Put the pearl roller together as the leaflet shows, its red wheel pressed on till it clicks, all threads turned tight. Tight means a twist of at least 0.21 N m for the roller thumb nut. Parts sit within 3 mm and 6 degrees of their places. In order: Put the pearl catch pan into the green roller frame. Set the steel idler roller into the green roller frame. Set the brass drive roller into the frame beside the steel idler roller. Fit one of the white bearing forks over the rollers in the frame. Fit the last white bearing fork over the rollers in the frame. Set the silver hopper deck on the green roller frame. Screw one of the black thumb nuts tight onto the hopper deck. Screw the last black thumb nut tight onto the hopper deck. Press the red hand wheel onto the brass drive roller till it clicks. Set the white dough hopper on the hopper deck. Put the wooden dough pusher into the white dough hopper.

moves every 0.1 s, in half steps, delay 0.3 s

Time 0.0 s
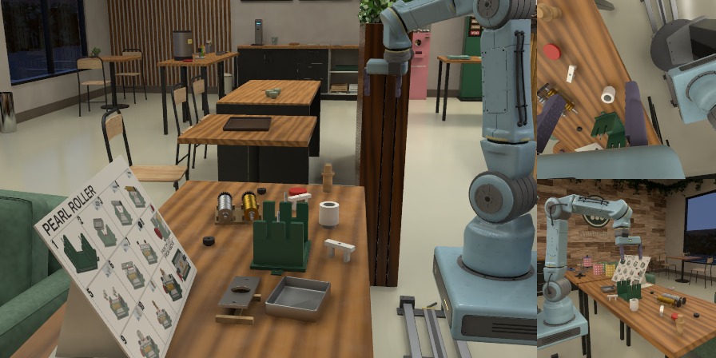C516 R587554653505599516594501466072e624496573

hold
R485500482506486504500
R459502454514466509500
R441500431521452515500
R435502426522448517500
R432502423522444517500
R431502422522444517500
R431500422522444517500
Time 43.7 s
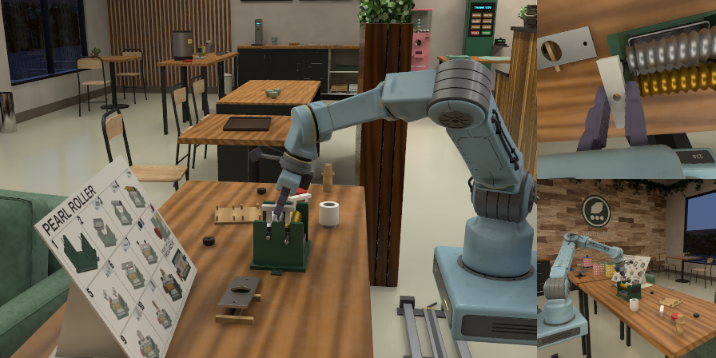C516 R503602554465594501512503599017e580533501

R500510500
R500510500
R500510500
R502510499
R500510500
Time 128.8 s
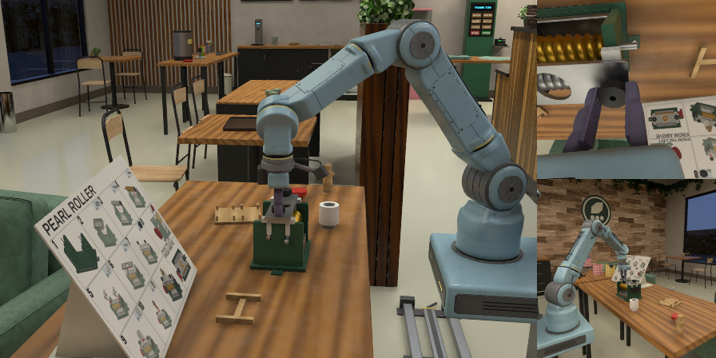C516 R503603549501600500490500401027e575515568

R491502514503614501500
R493502516503612501500
R496502517504614500500
R498502518504612499500
R501502519502614499500
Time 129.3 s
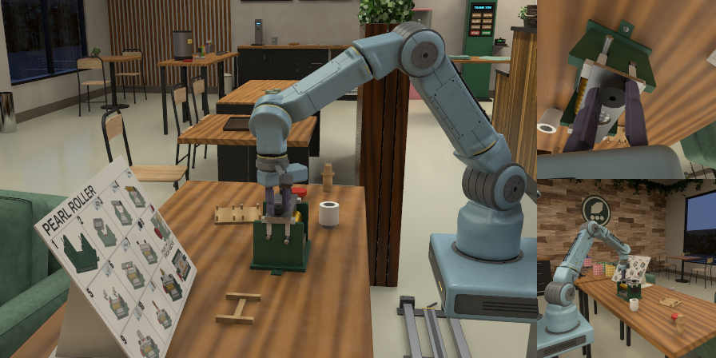C516 R501603551501600499413500451027e575518559

R505502518502612499500
R506504517502614499500
R508504516502614499500
R512504515502612499500
R513504512502614499500
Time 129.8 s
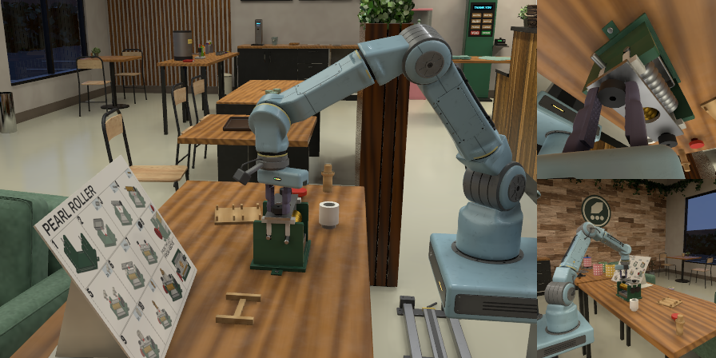C516 R501603554500600499421501561027e576520551

R514504509504612499500
R514504509504612499500
R512504508504592499500
R507504508502548499500
hold
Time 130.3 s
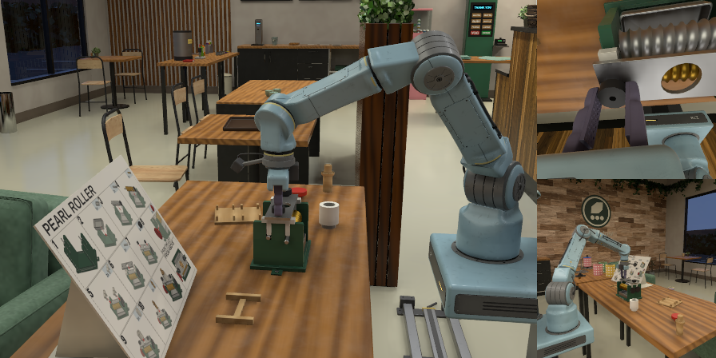C516 R504603555499600499514501599027e579523540

hold
R503504514504500499512e497506493
R505504518e496510491
Re497506493
R500502500500492500500
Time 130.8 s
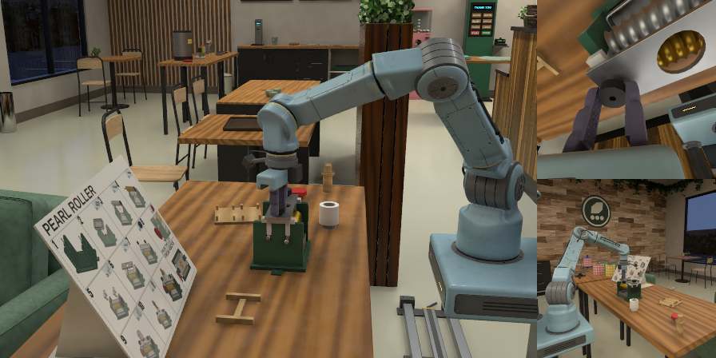C516 R505603555499600499545502589027e581526535

R494500500499452498500
R486500503499410498500
R482498503498390501500
R483498496498386501500
R484498491499388498500
